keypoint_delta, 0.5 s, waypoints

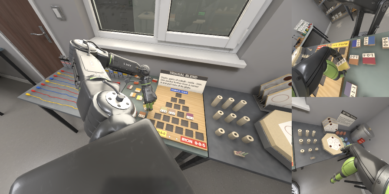R 446 118 -12, 0 100 0, 89 0 46, 96, tips 15 -12 123, 21 106 124, 4 106 125, -13 107 122, -28 104 102. L 8 530 386, 1 100 -2, -34 2 94, 37, tips 15 -20 124, 23 -72 125, 6 -72 125, -10 -42 56, -22 -42 51. Base. Head 63 49. Camera 596, 0 75 66, 100 0 0

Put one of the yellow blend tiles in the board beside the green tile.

R501500500t500500500 L567515458528499486468499512t501482496i499509498m500510497r500500500l501501500 B500500500 E499500
